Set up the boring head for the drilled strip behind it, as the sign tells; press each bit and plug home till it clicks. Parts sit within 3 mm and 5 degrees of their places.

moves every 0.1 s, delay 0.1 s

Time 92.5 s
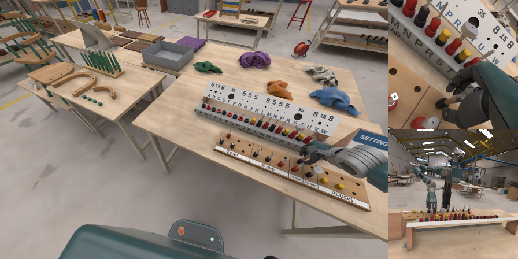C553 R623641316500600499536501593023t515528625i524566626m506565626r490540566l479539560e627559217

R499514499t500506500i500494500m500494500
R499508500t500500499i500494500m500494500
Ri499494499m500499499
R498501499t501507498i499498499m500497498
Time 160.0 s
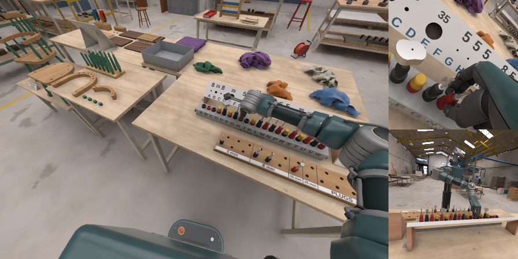C553 R568635376502600503546496589012t514532624i523561625m506557625r490543556l478542551e602567286

R498497499t500499500i500502500m500503500
R498494499t500499500i500503500m500503500
R498488499t501493500i500508500m500511500r500499502l500499501e501493500
R499482499t501490500i500510501m500514500r500498506l501498505e502488500
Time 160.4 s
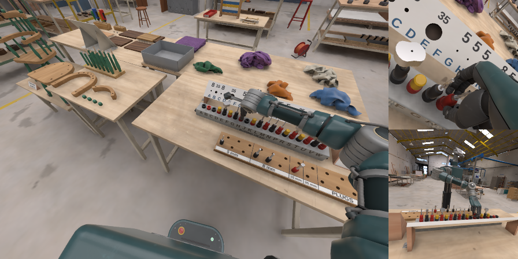C554 R568634376502600503546497589017t514530624i524563625m507561625r490543556l478542551e602567285

R499473499t501492500i500507500m500510500r500499504l500499504
R498465497499500500500r500498506l500499503
R492458491i500501500r500499505l500500502
R485460483499499500500
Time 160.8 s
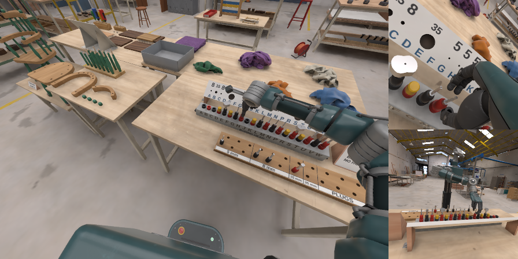C554 R568624375502600502546497589037t515521624i524572625m507573625r490541561l478540555e604561284

R475477473l501500502e505487496
R469497466r500500501
R465513462499499501500l500500502
R465517463
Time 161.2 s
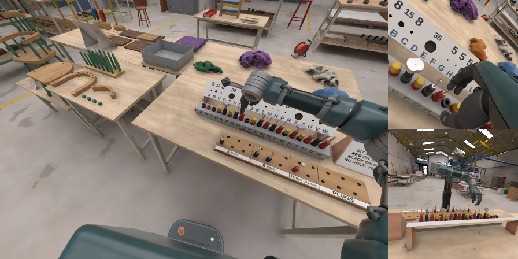C554 R560614366502600502545497589037t515520624i524573625m507573625r490541565l479540557e605555283

R466520463
R467520463
R470518467499499500500l501499501e494510505
R476516474e494507505
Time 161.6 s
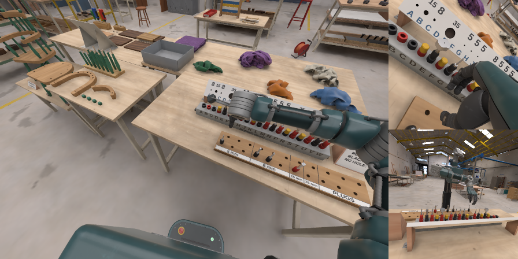C554 R548620353501600501545498589038t515520624i524573625m507573625r490541566l478540559e604560284

R483511482499499501500
R489509488
R495504494
R498502498499500500500
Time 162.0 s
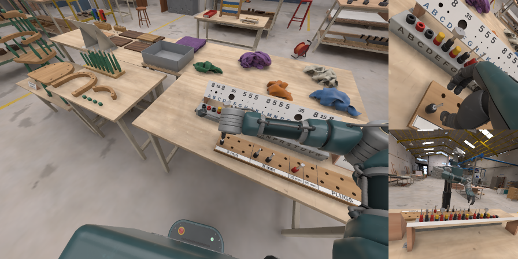C554 R539628343500600500543500590038t515520624i524573625m507573625r490540566l479539560e603564285

hold
hold
R498511500t500503500i500497500m500498500
R498524500t500505500i500495500m500496500
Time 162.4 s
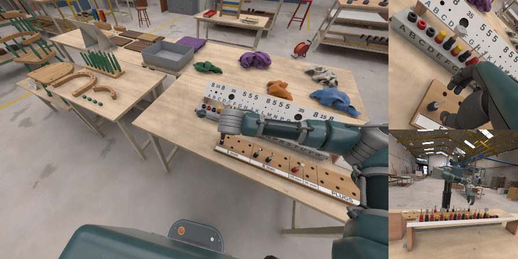C554 R538628342500600500543500590038t515520624i524573625m507573625r490540566l479539560e602565286

R499533500t500505500i500495500m500496500
R499532500t500504500i500495500m500496500e496515500
R499528499t500504500i500495500m500496500e495512501
R499522499t500504500i500495500m500496500
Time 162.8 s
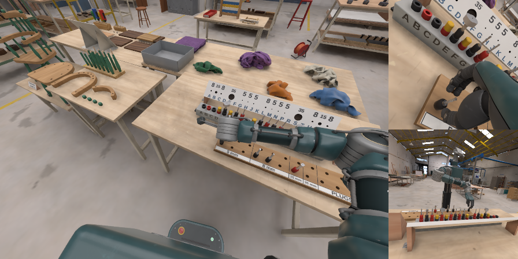C554 R538640343500600499543501590027t515525624i524567625m507569625r490540566l479539560e601571286

R499514499t500504500i500495500m500496500
R499507499t500504500i500495500m500496500
R499502500t500504500i500495500m500496500
Rt500499500i500499500m500496500
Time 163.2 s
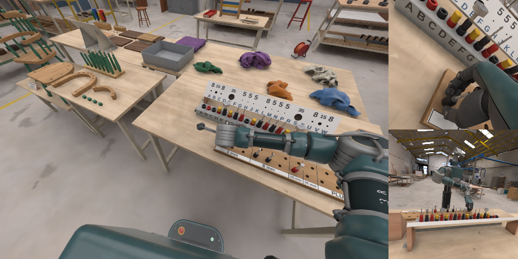C554 R538646343500600499543501590018t515530624i524561626m507564625r490540566l479539560e600574286

Rt500499500m500495501
R499500499m500498500
Rt501510498i499494499m500498499l500500499
Rt501518495i499491497m499496497r500500497l500500497
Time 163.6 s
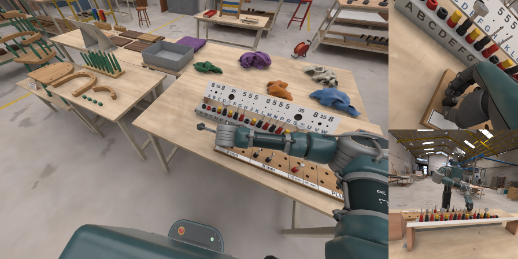C554 R538646343500600500543500590016t515529625i524560626m507560626r490540566l479539560e600574286

Rt501516496i499492498l501500497
Rt501516495i499492497m499494497r500500497
Rt502515495i498492497r500500497l501501497
R499497499
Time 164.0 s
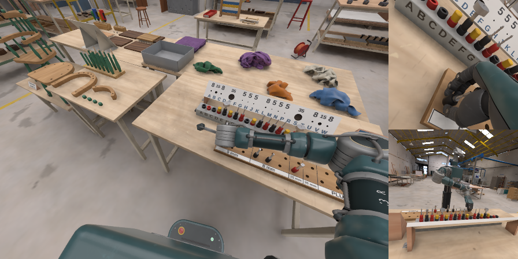C554 R538647343500600500543501590012t515532624i524559626m506560625r490540563l479539557e600574286

R499493499r500500497l500500498
R499488500t502514496r500500497l500500498
R499484500
R502480501
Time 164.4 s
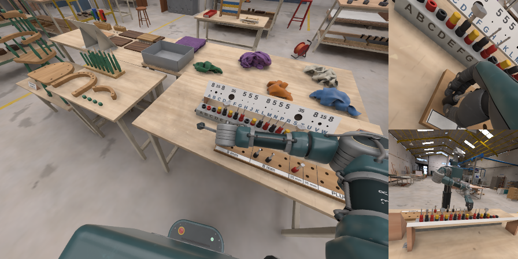C554 R538644343500600500543501590012t515533624i524559626m505560625r490540560l479539554e600573286

R507477502t502516495i498490497m500494497r500501498l500501498
R518476507t502518494i498489496m500493497e513484491
R529477511500501500500t502520493i498488496m500492496e516482487
R538481515r499501499l500501499e518484483
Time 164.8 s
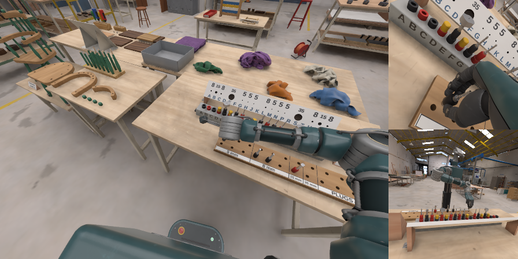C554 R542636344500600500543500590011t515533624i524559626m505560625r490541557l479540552e603568284

R542486518e517488482
R542490523r499501499e513492485
R539492527500501500500e509492490
R535494532
